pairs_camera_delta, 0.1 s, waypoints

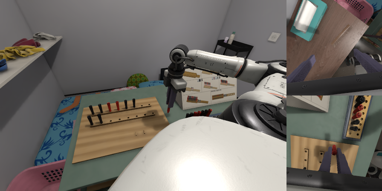R 138 43 618, 0 78 63, 25 61 -76, 16. L -566 307 36, 0 79 62, 57 -51 64, 128. Base. Head -55 38. Camera 1307, 0 -79 -62

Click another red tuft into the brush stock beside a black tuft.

R: position x=+56 y=+33 z=-26 rotation rx=-0.8 ry=-0.2 rz=-0.5 grip=-4 | L: position x=+0 y=-1 z=+0 rotation rx=+0.0 ry=+0.0 rz=+0.1 | base forward=+0 left=+0 turn_left=+0.0 | head pan=+0.4 tilt=+0.0
